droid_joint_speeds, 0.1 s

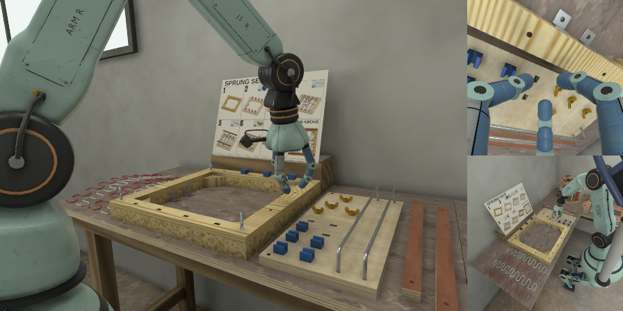R joints 28 11 113 17 37 -39, 410 -195 92, 19 0 -98, 98 -1 19, 31, tips 0 -23 147, 20 12 147, -20 12 147. Torso joints 152. Base. Camera -200 -458 283, 81 56 -18, 56 -83 -4

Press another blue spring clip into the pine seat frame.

[0.34, 0.15, 0.17, 0.37, -0.21, -0.66, 0.78, 0.000, 0.000, 0.000, 0.000, 0.000, 0.000, 0.000, 0.000, 0.000, 0.000, 0.000, 0.000, 0.00]
